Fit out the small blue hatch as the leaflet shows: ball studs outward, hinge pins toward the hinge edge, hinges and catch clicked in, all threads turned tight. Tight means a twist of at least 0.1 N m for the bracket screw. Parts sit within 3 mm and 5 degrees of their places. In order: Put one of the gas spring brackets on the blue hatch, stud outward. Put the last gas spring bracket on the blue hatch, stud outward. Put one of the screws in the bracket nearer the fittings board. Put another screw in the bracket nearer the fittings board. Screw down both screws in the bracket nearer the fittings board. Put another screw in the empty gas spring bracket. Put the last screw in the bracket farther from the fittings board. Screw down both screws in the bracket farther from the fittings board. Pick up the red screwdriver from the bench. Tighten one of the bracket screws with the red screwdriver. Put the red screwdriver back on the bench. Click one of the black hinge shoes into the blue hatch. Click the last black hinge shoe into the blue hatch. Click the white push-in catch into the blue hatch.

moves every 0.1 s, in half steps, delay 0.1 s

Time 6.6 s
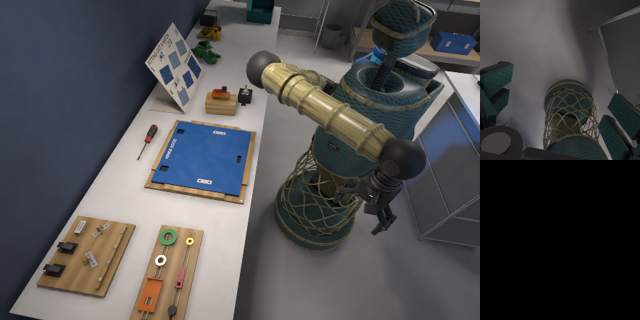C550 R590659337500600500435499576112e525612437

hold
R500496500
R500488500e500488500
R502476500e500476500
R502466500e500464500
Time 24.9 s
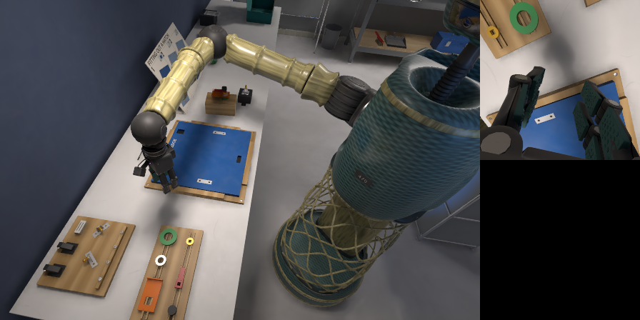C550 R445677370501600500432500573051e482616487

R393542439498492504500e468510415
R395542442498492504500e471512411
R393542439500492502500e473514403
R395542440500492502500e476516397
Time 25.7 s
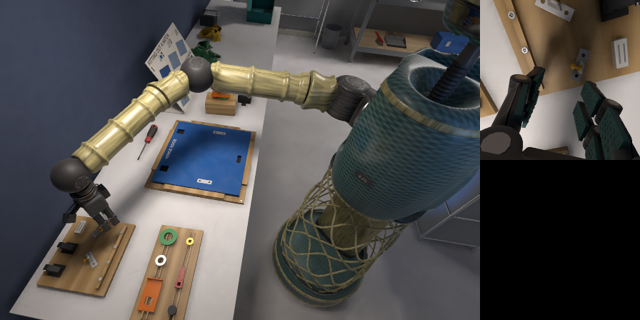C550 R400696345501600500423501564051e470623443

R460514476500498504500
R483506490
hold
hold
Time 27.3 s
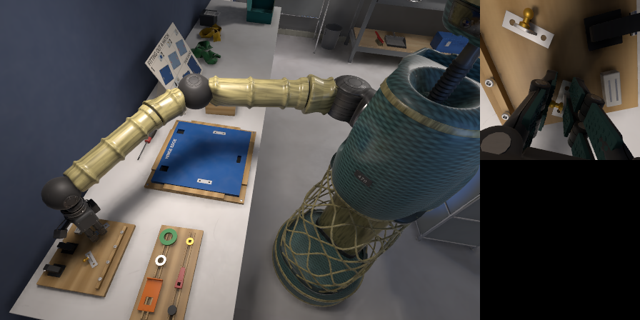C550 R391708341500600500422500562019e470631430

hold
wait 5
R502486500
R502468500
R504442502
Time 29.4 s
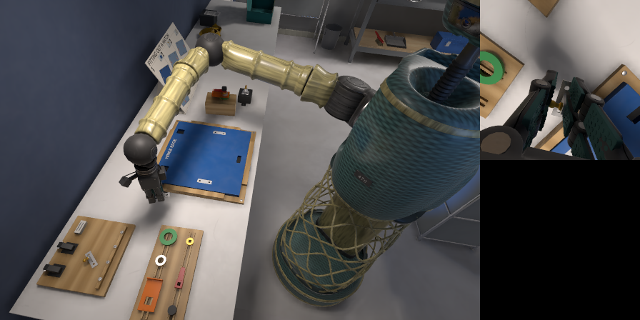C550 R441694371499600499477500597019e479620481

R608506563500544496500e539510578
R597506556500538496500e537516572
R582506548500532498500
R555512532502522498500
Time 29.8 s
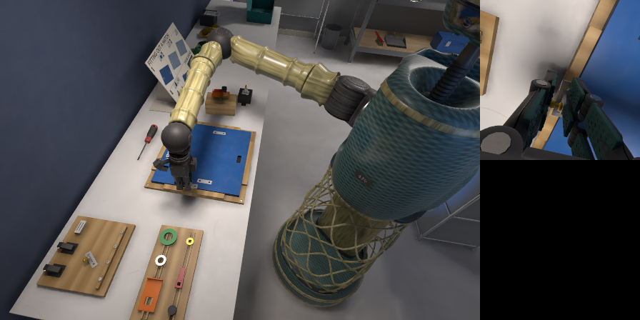C550 R463695384499600499508501600019e488623499

R530518517502512498500
R514514505
hold
hold
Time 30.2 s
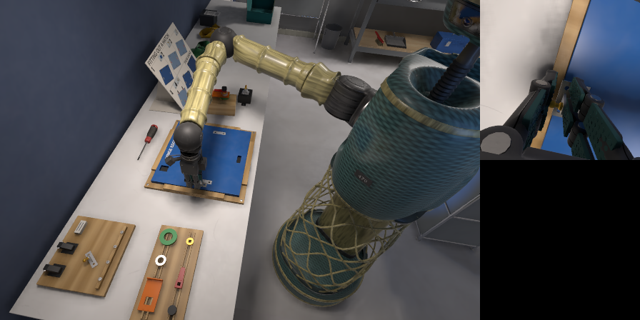C550 R469698387500600500515500599019e491624504

hold
R502502502498500500500
R505506509496500502500
R510510519494500503500
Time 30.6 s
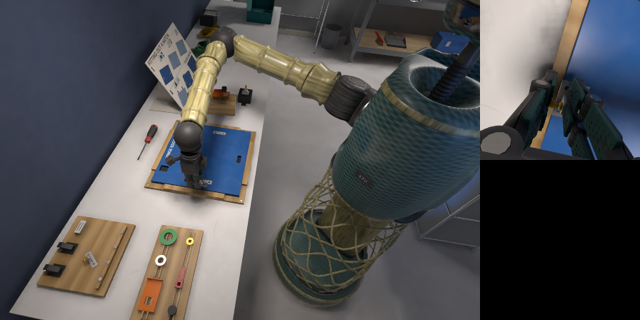C550 R469699388499600499516501599019e492625506

R512512525491500505500
R513514529489500507500
R513514527489500507500
R510510521492500503500
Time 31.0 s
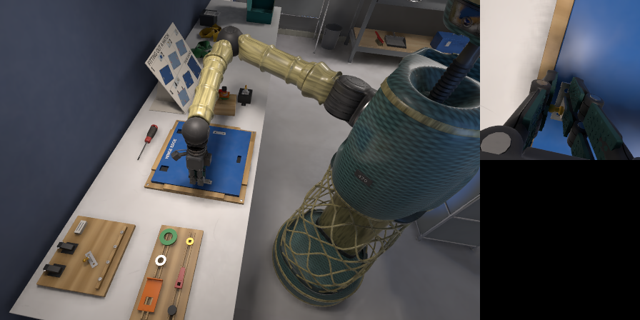C550 R472702394495599491515509598019e499628516

R507506513496500502500
R504506504
R502508500
R500508498
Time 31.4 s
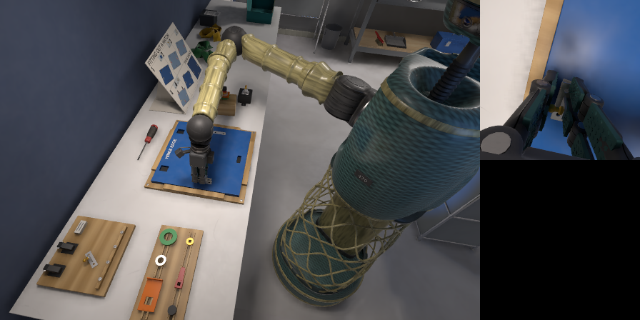C550 R472703396494599489515511598019e501629518

R502508498
R504506500
R506502503502500500500
R506500503502500498500
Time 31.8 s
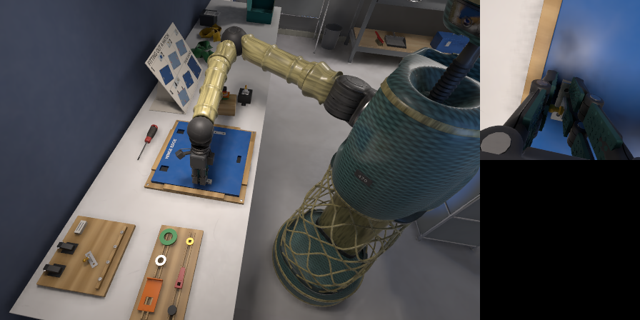C550 R473705396494599490515511598019e501629518

R504500502504500496500
R500502498513500493500
R499504494517500490500
R495504491513500493500
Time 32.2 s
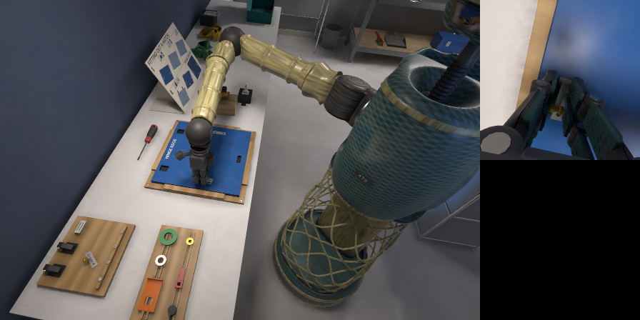C550 R473705397498600496515505599019e499629516

R495502493
hold
hold
hold
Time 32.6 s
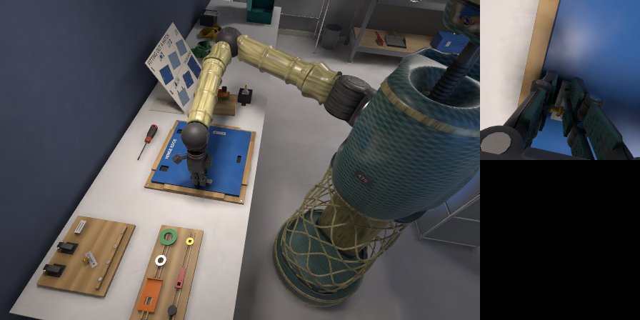C550 R472706396500600500516500599019e496628512

hold
hold
R502494502491500505500
R502492502483500510500
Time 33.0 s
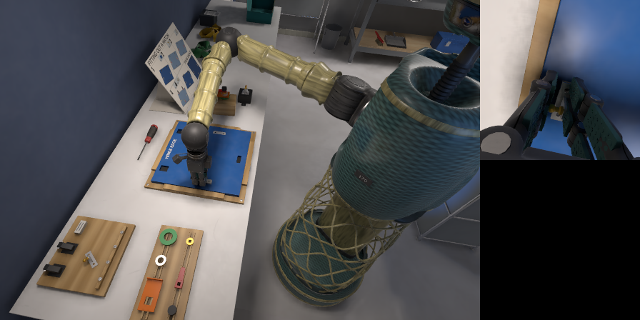C550 R472706396500600499516501599019e496628512

R504496502485500509500
R502504500
R500510498
R500510498
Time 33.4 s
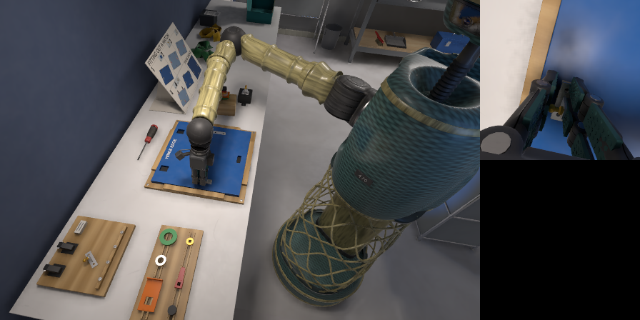C550 R472706396495599491515510598019e500629517

R504504502
R506502503502500500500
R506504503504500498500
R506504503506500497500
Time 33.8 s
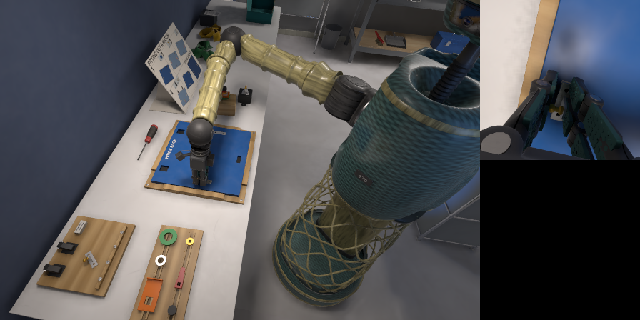C550 R473707396495600492516509598019e500629517

R506506501511500493500
R502508498517500490500e471496463
R500508496515500493500e477500472
R498506498506500499500
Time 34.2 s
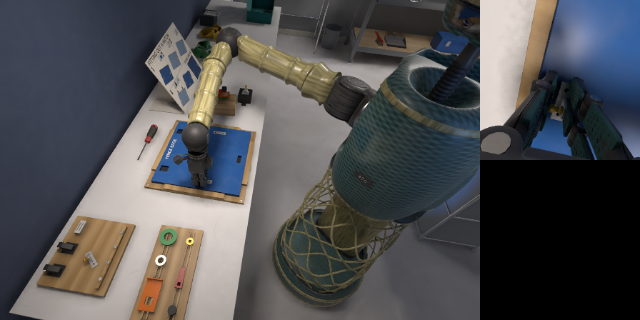C550 R473708396501600502516498599019e495628511

R498504498
hold
hold
R500502500498500500515
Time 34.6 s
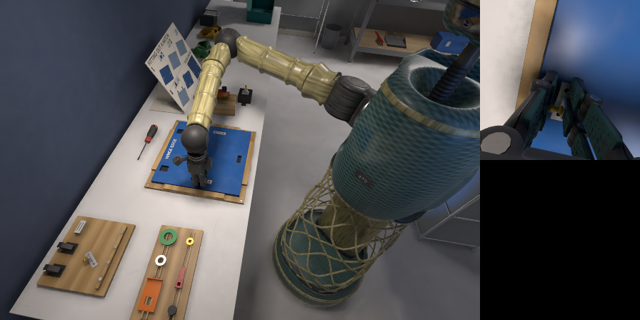C550 R472708396501600502516498599019e495628510

R502500500
hold
R500500500
hold
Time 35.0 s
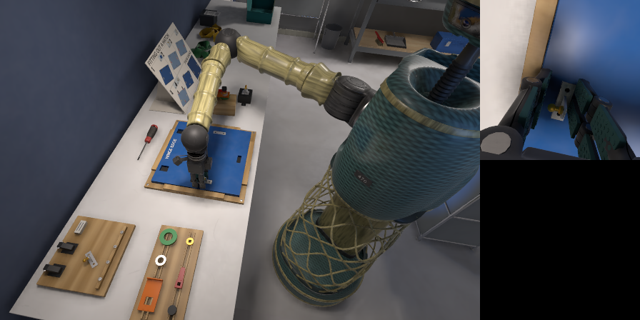C550 R472708396501600501516499599034e495628511

hold
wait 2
R502488498
R502474498
R502452500
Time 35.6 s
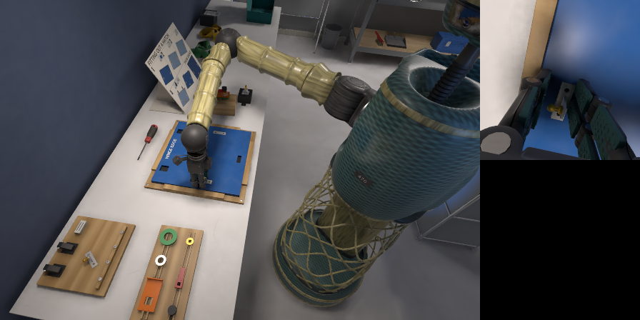C550 R472707396501600501516499599034e495628511

R500434498502500500516
R493428491502502500500
R482438480500504500500
R459460464500508500500
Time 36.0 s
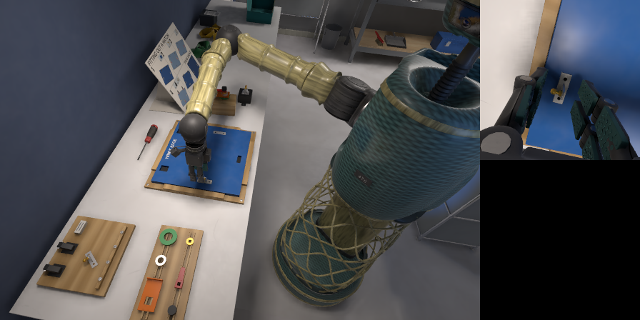C550 R471692395501600501517499599050e495624510

R439480446500514500500e461484442
R422494430500518500500e453486425
R415498421500520500500e452488417
R411498419500520500500
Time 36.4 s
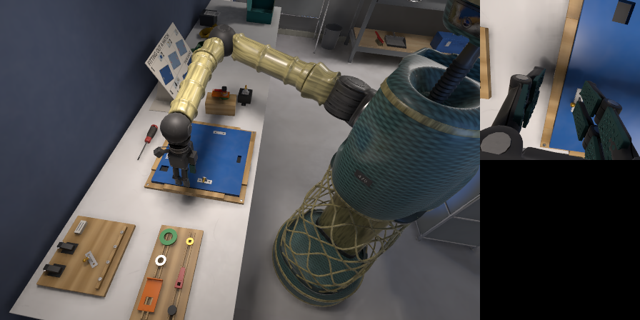C550 R459688384501600501526498597050e488621500

R411498419498520502500
R411500419498520504500e463486408
R411500419500520504500e465494404
R409500419500520502500e468496398
